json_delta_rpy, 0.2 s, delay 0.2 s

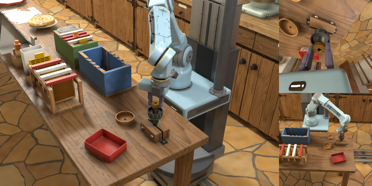R 459 365 967, 0 0 -100, -52 85 0, 30. Base. Camera 1089 1165 1657, -47 -70 -53, -83 56 0

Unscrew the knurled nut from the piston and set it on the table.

{"arm": {"position": {"x": -1.9, "y": -5.3, "z": 0.1}, "rotation": {"roll": 0.2, "pitch": 0.0, "yaw": 22.8}, "grip": 0.00}}
